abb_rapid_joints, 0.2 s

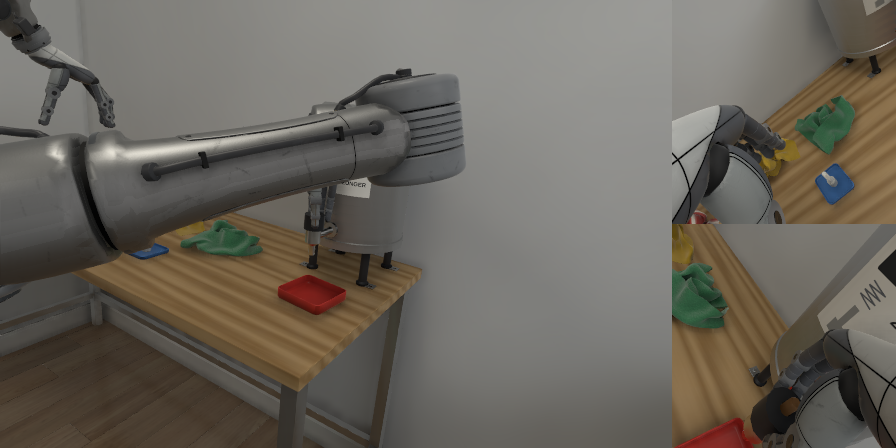R joints 96 53 -86 80 -82 49 -168, 713 -81 980, 0 1 -100, 82 58 1, 38, tips 14 24 134, 26 78 136, 7 78 136, -11 71 132. L joints 39 101 2 118 -82 89 -141, 436 356 1133, 0 0 -100, -100 0 0, 104, tips 9 10 133, 25 -112 135, 6 -113 135, -11 -113 131. Torso joints 604. Camera 39 -595 1226, 79 54 -29, 58 -81 10
T_ROB_R: MoveAbsJ [95.7,53.5,-85.8,79.9,-81.9,49.2,-167.8], vmax, fine, tool0;
T_ROB_R: g_MoveTo 37.6;
T_ROB_R: Set_thumb [14.3,24.2,133.7];
T_ROB_R: Set_index [25.7,78.1,135.7];
T_ROB_R: Set_middle [6.8,77.7,135.7];
T_ROB_R: Set_ring [-11.2,70.8,131.5];
T_ROB_L: MoveAbsJ [39.2,100.6,2.3,118.2,-82.3,89.4,-141.0], vmax, fine, tool0;
T_ROB_L: g_MoveTo 103.7;
T_ROB_L: Set_thumb [8.8,9.9,133.1];
T_ROB_L: Set_index [24.9,-112.5,134.8];
T_ROB_L: Set_middle [6.5,-112.5,135.3];
T_ROB_L: Set_ring [-11.4,-113.2,131.3];
Set_torso [604.5];

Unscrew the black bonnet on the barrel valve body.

T_ROB_R: MoveAbsJ [96.6,53.3,-87.0,80.1,-82.1,49.1,-165.8], vmax, fine, tool0;
T_ROB_R: g_MoveTo 38.1;
T_ROB_R: Set_thumb [14.4,24.1,133.7];
T_ROB_R: Set_index [25.9,78.5,135.7];
T_ROB_R: Set_middle [6.9,78.2,135.6];
T_ROB_R: Set_ring [-11.2,72.3,131.5];
T_ROB_L: MoveAbsJ [38.9,100.6,2.6,118.1,-82.3,89.4,-141.1], vmax, fine, tool0;
